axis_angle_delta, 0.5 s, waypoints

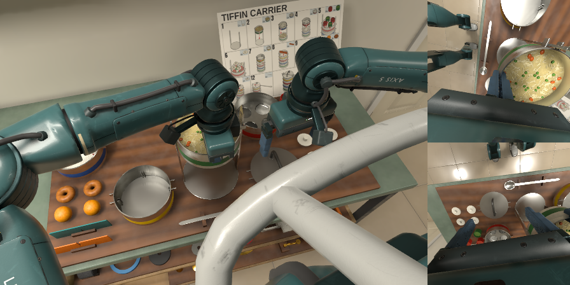R 385 -160 253, 0 0 -100, 0 100 0, 110. L 419 -4 236, 1 -1 -100, 99 -12 1, 3. Base. Camera 129 99 748, 52 -18 -83, -35 -94 -2

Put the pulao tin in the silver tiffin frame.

right position: 0.0 0.0 0.0
left position: -0.1 -0.1 -10.7; rotation: -0.34 -0.93 0.10 0.7; gripper: 0.0
base: 0.0 0.0 0.0
